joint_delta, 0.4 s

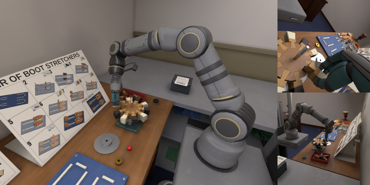R joints 21 34 9 79 27 87 -128, 477 -20 113, 2 1 -100, -32 95 0, 13, tips 13 26 104, 20 51 105, 5 52 105. Torso joints 473. Base. Camera 209 430 486, 30 -80 -53, -92 -38 6

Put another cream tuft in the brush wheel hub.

R500502500503500496498487t502517494i499493497m499491496 B500500500
